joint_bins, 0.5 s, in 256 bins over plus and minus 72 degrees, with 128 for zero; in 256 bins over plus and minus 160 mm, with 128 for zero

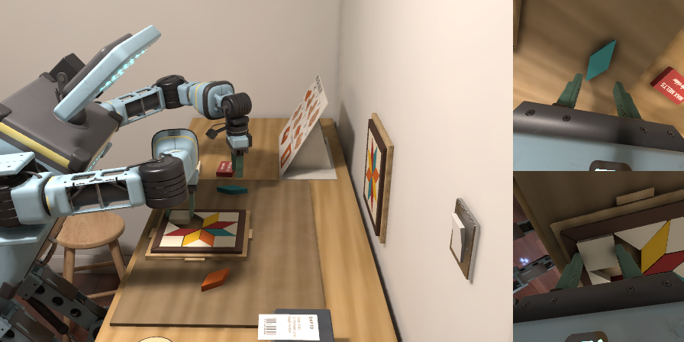R joints 130 3 -93 104 96 -86 11, 383 69 866, 1 0 -100, 100 0 1, 54. L joints 134 52 -95 100 -82 92 -116, 530 288 902, -1 0 -100, -29 96 0, 52. Torso joints 321. Base. Camera 655 -1376 1600, -4 92 -39, 100 4 -1

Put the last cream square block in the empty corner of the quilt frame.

128 128 128 128 128 128 128 161 128 128 128 128 128 128 128 120 128 128 128 128
